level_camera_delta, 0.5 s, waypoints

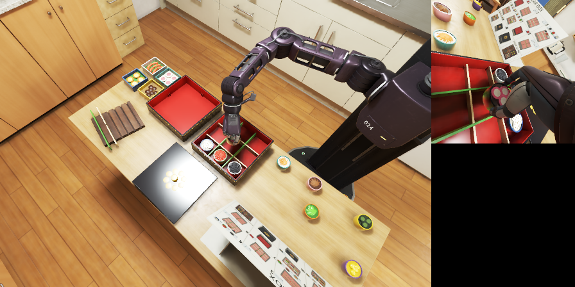R 84 775 433, 0 100 1, 3 1 -100, 33, tips 12 7 104, 13 68 105, 5 38 53, -9 35 47, -18 35 43. Base. Camera 879, 1 89 46, 100 -2 0

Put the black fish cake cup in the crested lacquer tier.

R500545499500500500485t502513499i501487498m500500501r500501500l500500500 B500500500
